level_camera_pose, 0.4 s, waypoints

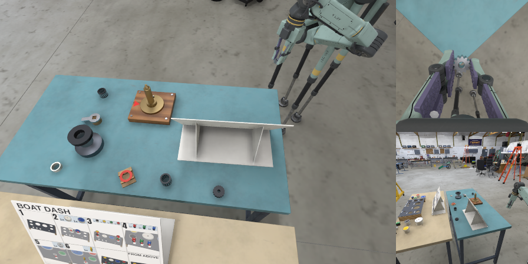R 339 617 765, -14 99 -11, -63 0 78, 23. Base. Camera 858, -2 85 53, 100 3 0
R585654441486599489437500578023 B500500500

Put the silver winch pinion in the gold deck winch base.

R585654441486599489437500578018 B516471514
